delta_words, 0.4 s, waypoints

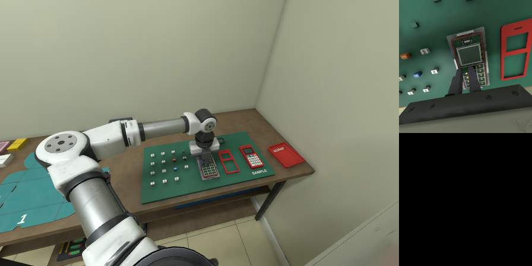R 18 523 407, 0 100 -1, 97 0 23, 14. Base. Camera 568, 0 66 76, 100 0 0

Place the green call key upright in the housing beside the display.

R down 2 open 15 B500500500
